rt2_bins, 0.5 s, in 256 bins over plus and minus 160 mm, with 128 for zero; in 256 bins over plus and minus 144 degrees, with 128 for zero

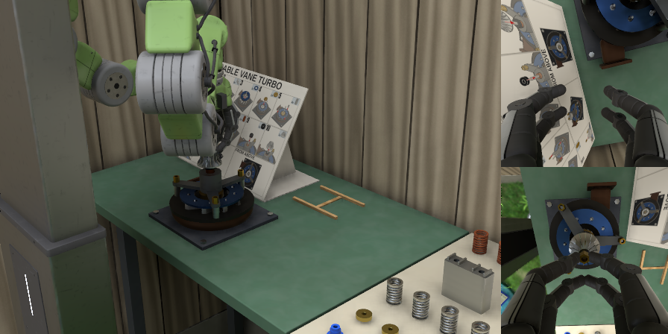R 306 46 191, 0 1 -100, 100 0 0, 7, tips 19 -11 146, 18 12 146, -18 5 144, -18 -5 144. L 436 222 145, 0 0 -100, -97 25 0, 53, tips 18 34 147, 18 -34 147, -18 -34 146, -18 34 147. Base. Camera -534 -1170 773, 56 72 -40, 78 -62 -3

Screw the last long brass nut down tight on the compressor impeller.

0 137 131 128 128 128 162 230 128 112 134 129 150 138 128 145 136 128 112 136 128 128 128 128 128 128 148 128 128 128 128 128 128 128 128 128 128 128 128 128 128 128
